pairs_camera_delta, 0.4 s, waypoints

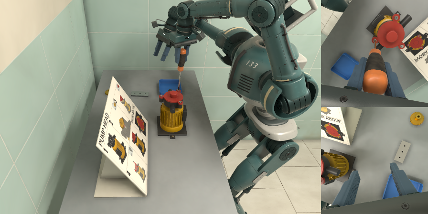R -5 -250 1228, -37 86 36, -53 -51 67, 56. L 88 -205 1072, -6 77 64, -86 29 -43, 29. Base. Camera 808, 3 -80 -59

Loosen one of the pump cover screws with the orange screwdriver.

R: position x=-1 y=+0 z=+0 rotation rx=+0.1 ry=+0.1 rz=+0.0 | L: position x=+0 y=-6 z=-3 rotation rx=-0.6 ry=+14.6 rz=+10.9 grip=-29
